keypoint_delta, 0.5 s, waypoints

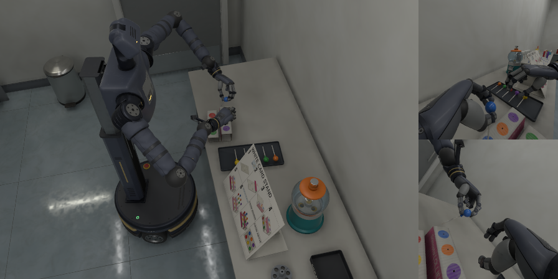R 16 1527 1377, 38 82 42, 55 -57 61, 40, tips 15 20 124, 24 74 126, 7 74 125, -10 40 66, -21 39 59. L 6 1512 1505, -1 74 -68, -91 27 30, 19, tips 15 -29 124, 25 -63 126, 6 -63 125, -10 -43 56, -22 -42 51. Base. Camera 2453, -4 78 63, 100 6 0

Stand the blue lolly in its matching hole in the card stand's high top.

R500501499502496503497502498t500500500i500500500m500500500r500500500l501500499 L521522482515496495489504505t502479493i497511497m500509497r500500500l500500500 B500500500
